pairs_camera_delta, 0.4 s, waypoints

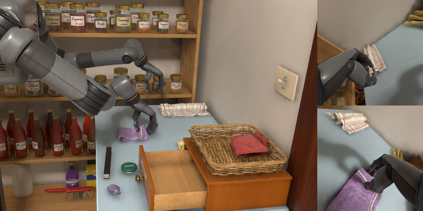R -65 97 1420, -12 93 33, 97 3 26, 27, tips 17 25 123, 26 69 124, 6 69 125, -15 69 121. L -22 -73 1588, -4 93 35, -96 5 -27, 31, tips 17 -23 123, 26 -70 125, 6 -71 124, -15 -71 121. Base. Camera 630, 4 -93 -36

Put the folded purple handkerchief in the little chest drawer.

R: position x=+3 y=-23 z=-8 rotation rx=+0.0 ry=+0.0 rz=+0.1 grip=+7 thumb thumb_x=+0 thumb_y=-4 thumb_z=+0 index index_x=+0 index_y=+3 index_z=+0 middle middle_x=+0 middle_y=+4 middle_z=+0 ring ring_x=+0 ring_y=+3 ring_z=+0 | L: grip=-1 thumb thumb_x=+0 thumb_y=+0 thumb_z=+0 index index_x=+0 index_y=+0 index_z=+0 middle middle_x=+0 middle_y=+0 middle_z=+0 ring ring_x=+0 ring_y=+0 ring_z=+0 | base forward=+0 left=+0 turn_left=+0.0
